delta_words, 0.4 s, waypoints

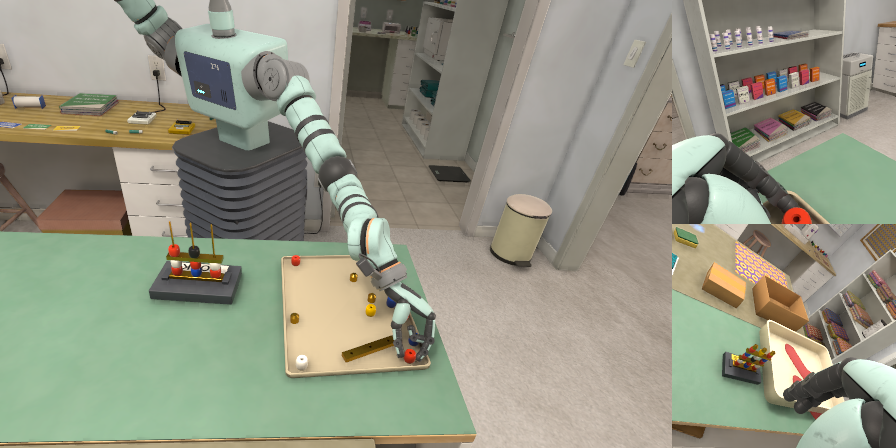R -503 62 917, 0 100 0, -56 0 -83, 81, tips 13 -10 103, 18 89 104, 3 90 105. L 168 516 441, -11 76 -64, -99 0 17, 8, tips 13 -25 105, 13 -54 105, 6 -36 62. Base. Camera 536, 5 53 85, 100 -9 0

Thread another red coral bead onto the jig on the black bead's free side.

R right 0 L left 1 up 19 away 2 close 8t501492498i501507499m500500495 B500500500
